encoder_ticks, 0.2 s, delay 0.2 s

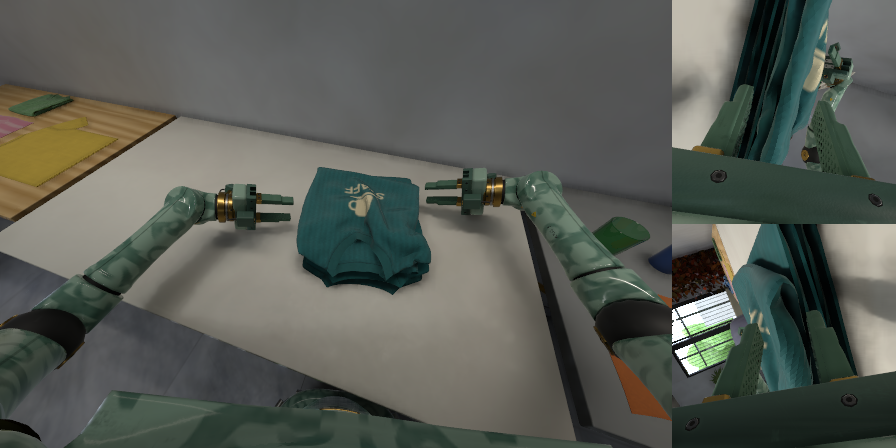R joints 50 35 -30 66 133 -80 -144, 620 -208 70, 29 88 -37, -12 -35 -93, 37. L joints 32 43 -28 93 130 -62 -146, 531 160 71, 29 -92 -27, 7 -27 96, 49. Torso joints 278. Base. Camera 166 6 487, 62 5 -78, 8 -100 0
2620,2451,1705,2795,3560,1141,412,37,2416,2533,1727,3110,3533,1337,391,49,278,0,0,2048

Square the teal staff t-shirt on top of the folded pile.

2625,2445,1704,2793,3551,1150,415,40,2416,2533,1727,3109,3533,1337,391,49,278,0,0,2048
